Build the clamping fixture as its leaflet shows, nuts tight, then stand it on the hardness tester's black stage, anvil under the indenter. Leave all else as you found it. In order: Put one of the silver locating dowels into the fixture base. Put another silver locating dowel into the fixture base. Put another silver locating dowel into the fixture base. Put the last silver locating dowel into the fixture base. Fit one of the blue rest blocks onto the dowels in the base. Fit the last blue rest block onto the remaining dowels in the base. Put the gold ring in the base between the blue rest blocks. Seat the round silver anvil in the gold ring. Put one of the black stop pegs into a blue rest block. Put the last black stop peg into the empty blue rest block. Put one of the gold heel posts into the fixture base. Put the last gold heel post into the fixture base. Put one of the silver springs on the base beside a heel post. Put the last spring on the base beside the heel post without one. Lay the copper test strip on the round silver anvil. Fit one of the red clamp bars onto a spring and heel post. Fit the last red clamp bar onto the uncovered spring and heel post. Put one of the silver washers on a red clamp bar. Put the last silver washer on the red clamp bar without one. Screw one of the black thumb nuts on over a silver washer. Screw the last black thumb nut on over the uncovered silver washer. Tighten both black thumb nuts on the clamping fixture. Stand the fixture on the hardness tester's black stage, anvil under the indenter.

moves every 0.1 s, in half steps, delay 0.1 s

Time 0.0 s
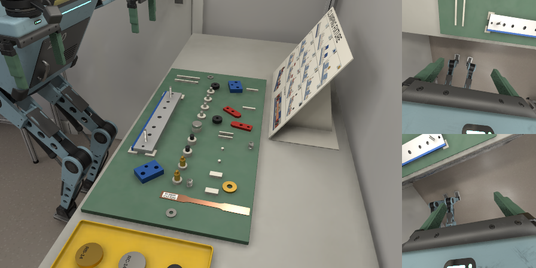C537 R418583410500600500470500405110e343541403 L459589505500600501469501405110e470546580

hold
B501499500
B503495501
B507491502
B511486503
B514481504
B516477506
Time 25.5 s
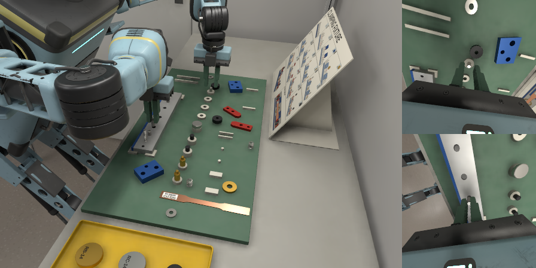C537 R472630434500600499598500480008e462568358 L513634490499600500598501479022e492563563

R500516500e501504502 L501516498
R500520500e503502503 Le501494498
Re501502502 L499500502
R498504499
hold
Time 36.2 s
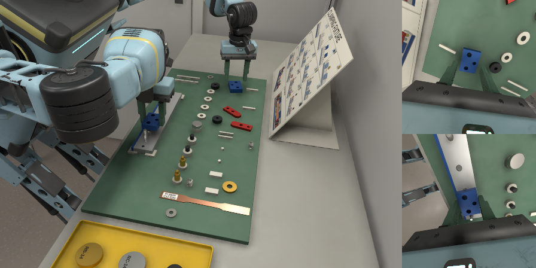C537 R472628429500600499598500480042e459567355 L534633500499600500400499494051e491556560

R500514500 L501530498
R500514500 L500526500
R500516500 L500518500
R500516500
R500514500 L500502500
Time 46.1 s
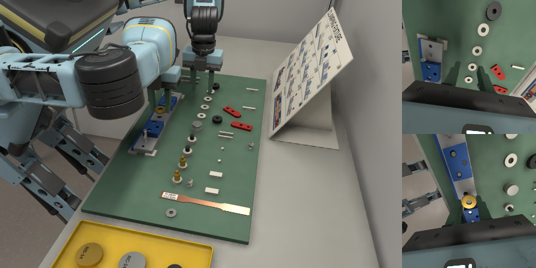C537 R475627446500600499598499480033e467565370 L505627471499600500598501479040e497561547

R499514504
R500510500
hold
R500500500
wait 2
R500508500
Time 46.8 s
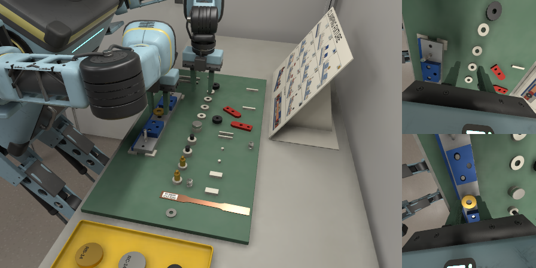C537 R475629446500600499598500480033e468566370 L505627471500600500598501479040e497561547

R500518500
R500520500
R500516500
hold
R500502500
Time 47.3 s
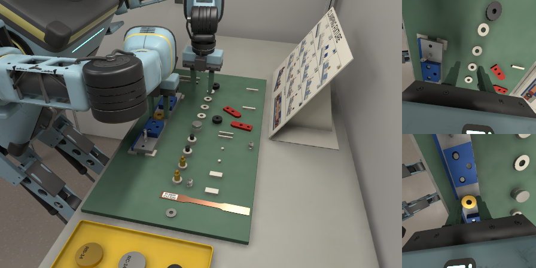C537 R475633446500600499598500480033e468568370 L505627471500600500598501479040e497561547

hold
hold
R500502500500500500510
R500502500500500500508
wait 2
R500494500
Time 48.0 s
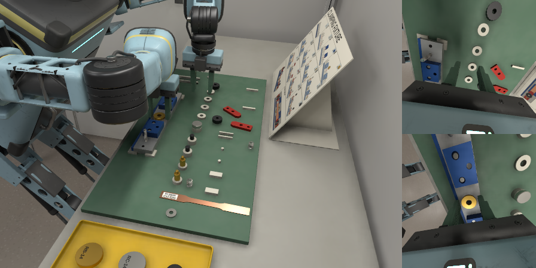C537 R475634446500600499598500480041e468569371 L505627471500600500598501479040e497561547

R500484500
R500472500 L500500494
R501464498 L498500485
R500462485500500500497 L497502466
R497466464 L495504443
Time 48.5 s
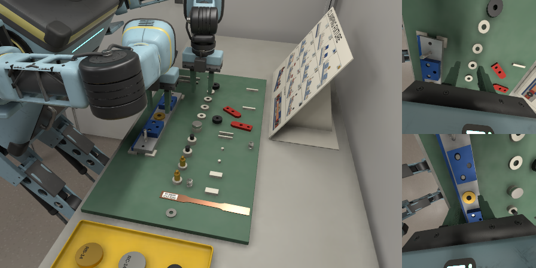C537 R475626445501600499598499480038e467565369 L505627467499600500598501479040e498561543

R494474438500500500496 L493506419e512498427
R492482415 L491508404e509498407
R490490400500500500496e440498409 L489506404e503500405
R489496395e430504408 L491506412
R491498398499500502495e426508415 L493504434498500499500
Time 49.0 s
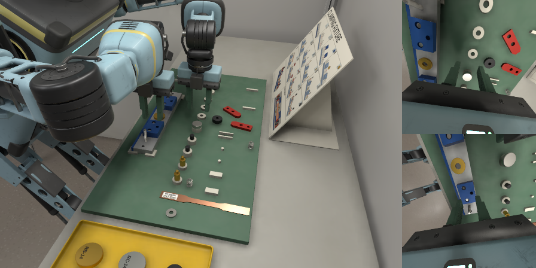C537 R472622422501600500598499480030e453564348 L502628443499600501598501479040e500562520

R490500402e424514423 L496504462
R492502417e431512440 L499500479
R493508436498500499500e446514456
R497512460e466508474 L499500498
R499516481e486508490
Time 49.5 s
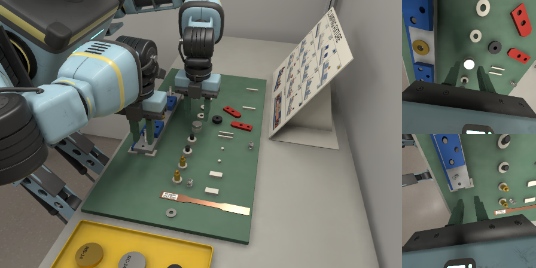C537 R470623402500600499598500480025e436567333 L502629437500600500598500479040e499562514

R499516496
R500510500
hold
hold
L502512501
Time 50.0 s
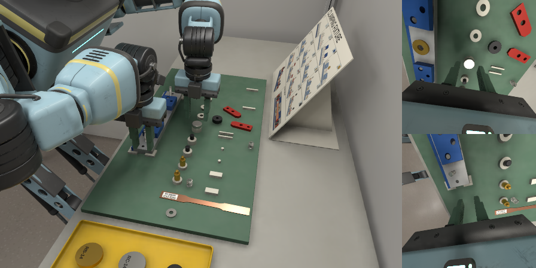C537 R470625401500600499598500480025e436568333 L502629437500600500598500479040e499562514

L502524499
L501530498
L498526499
L500516500
hold
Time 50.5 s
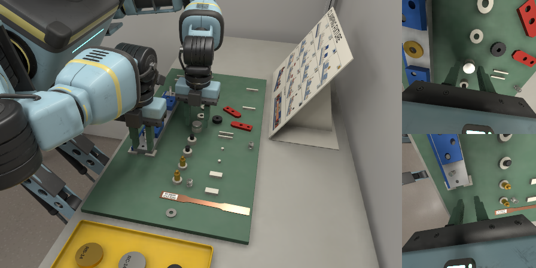C537 R470625401500600499598500480025e436568333 L502635437500600500598500479040e500566513

hold
L500500500500500500460
hold
hold
hold
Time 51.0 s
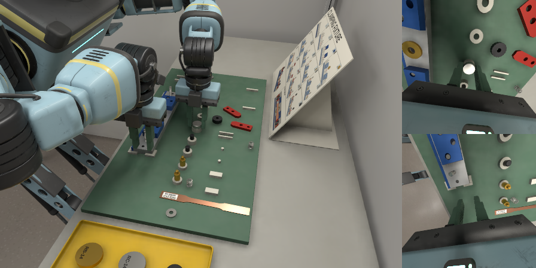C537 R470625401500600499598500480025e436568333 L502635437500600500598500479027e500566513

hold
L500494500
L500486500
L500478500
L498472501
L493472502
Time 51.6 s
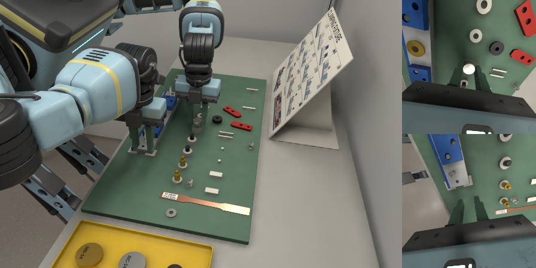C537 R470625401500600499598500480025e436568333 L502631437500600500598500479027e500564514

L486476505
L468484510
L448488517
L427492526
L415496531
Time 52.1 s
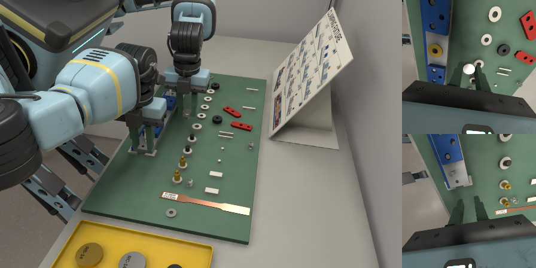C537 R470625401500600499598500480025e436568333 L490627441500600500598500479027e499560517

L420498528e497484512
L434500521e496484505
L455500515e498490501
L475500510
L488500505
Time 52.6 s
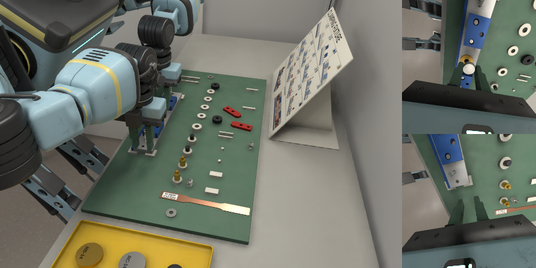C537 R470625401500600499598500480025e436568333 L475626447500600500598500479027e499557519

hold
L498500499
hold
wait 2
L500506500
L501512498
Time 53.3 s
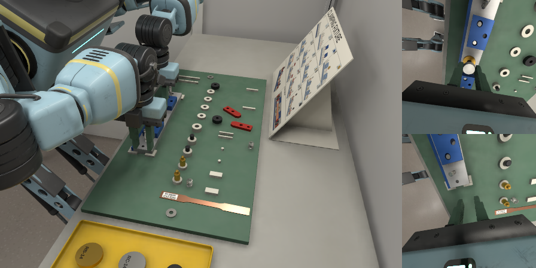C537 R470625401500600499598500480025e436568333 L474627447500600500598500479027e499557519

L500514500
L500514500
L500514500
L500516500
L500516500
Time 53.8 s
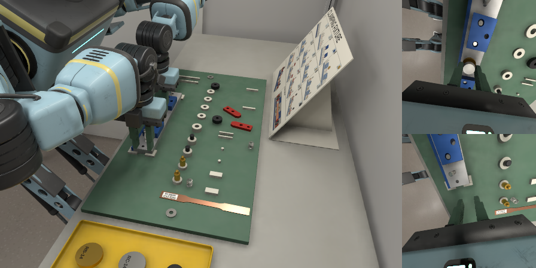C537 R470625401500600499598500480025e436568333 L474631447500600500598500479027e499559518

L500516500
hold
hold
hold
L500502500498500501510
hold
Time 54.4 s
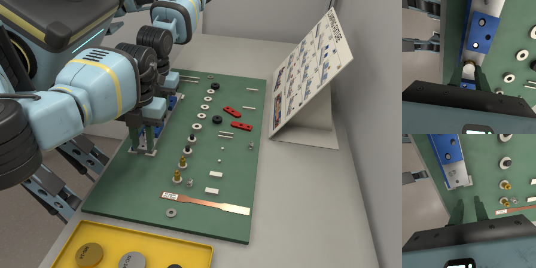C537 R470625401500600499598500480025e436568333 L474633447499600500598501479027e500561518

L500502500500500500500
hold
L501496498
L500492500
R504500501 L500488500
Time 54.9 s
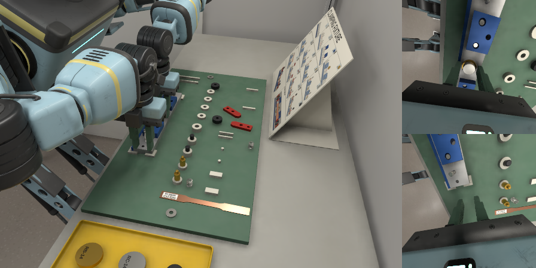C537 R470625401500600499598500480025e436568333 L474633447499600499598501479037e499560518

R514500504 L500484500
R526502509 L504480501
R544504514 L507478504
R561504521 L522480512500500500496
R574504524 L544488522
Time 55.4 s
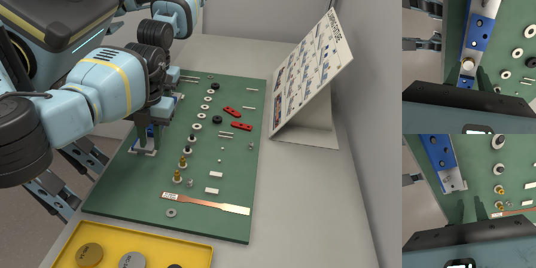C537 R478626404500600499598500480025e443569337 L475628447499600499598501479037e499558521

R576506525e547496542 L567494535500500500492e500500546
R568506523 L583498544e499502556
R551502518 L587498545500500500496
R530502510 L578500540
R515502504 L560502531502500499500
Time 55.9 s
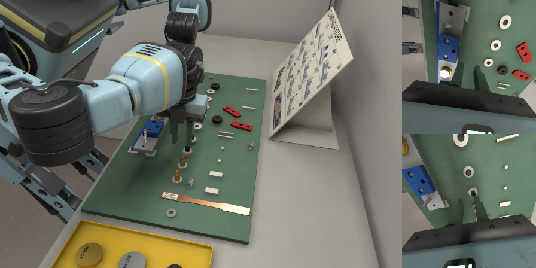C537 R495627410500600499598500480025e453569346 L495627458499600499598501479024e499560535

R508500502 L538502519
L520500510
hold
L501500502
hold
